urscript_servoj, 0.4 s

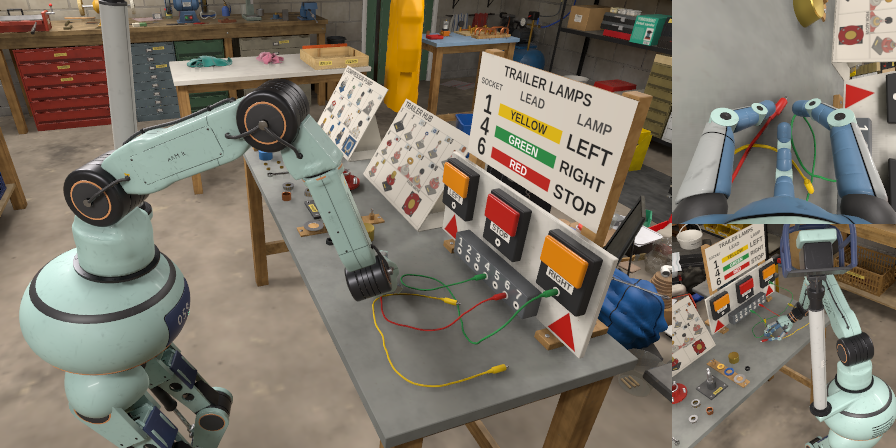R joints 10 51 99 -101 -59 86, 526 114 855, 19 81 -56, 90 8 43, 23, tips 0 -20 147, 17 10 147, -17 10 147. Torso joints 288. Base. Camera 430 -835 1545, -2 87 -50, 100 2 1
servoj([0.1712, 0.8971, 1.7249, -1.7619, -1.0267, 1.5030])
rq_move(213)
set_thumb([0.000, -0.020, 0.147])
set_index([0.017, 0.010, 0.147])
set_middle([-0.017, 0.010, 0.147])
set_torso([0.288])
set_base([0.000, 0.000, 0.0000])

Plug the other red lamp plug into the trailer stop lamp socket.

servoj([0.1519, 0.9070, 1.7102, -1.7554, -1.0186, 1.5215])
set_index([0.017, 0.010, 0.146])
set_base([0.000, 0.000, -0.0001])
